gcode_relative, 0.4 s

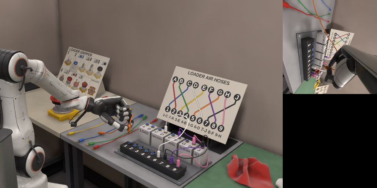R 431 -299 176, -27 -86 -43, 96 -29 -2, 0, tips 24 52 155, 26 78 157, 9 64 89, -14 61 80, -31 60 72. Base. Camera -938 -658 890, 91 21 -36, 23 -97 2

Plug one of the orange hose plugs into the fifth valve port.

G91 G1 X11.8 Y-79.6 Z-43.1 A-1.7 B-2.8 C-2.9 S0.0
